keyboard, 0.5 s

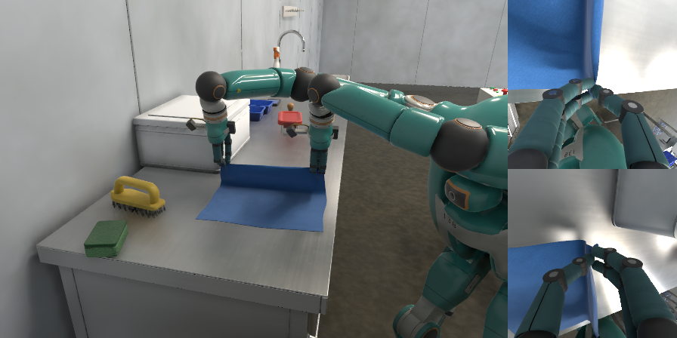R -86 381 963, 6 93 35, 16 -36 92, 0, tips 0 -5 146, 12 7 148, -12 6 147. L 170 380 914, 6 94 34, 17 -35 92, 0, tips 0 6 146, 12 -5 147, -12 -6 147. Camera 462, 0 39 92, 100 0 0

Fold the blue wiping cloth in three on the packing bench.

R> a8 f35 s48 i3 e1 L> a8 f36 s45 i3 e1
